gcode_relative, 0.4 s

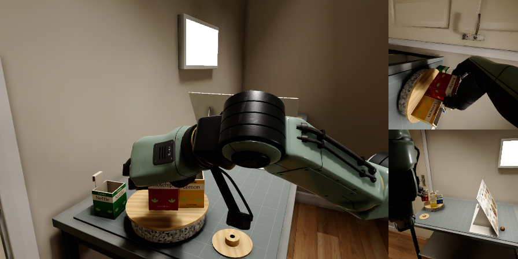R 490 539 157, 63 -52 -58, 64 77 0, 53, tips 21 19 149, 31 91 150, 8 90 150, -14 52 68. Base. Camera 123 780 375, 73 -64 -26, -66 -75 0

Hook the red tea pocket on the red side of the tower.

G91 G1 X9.5 Y-5.4 Z-23.9 A0.2 B-0.4 C-0.2 S37.8
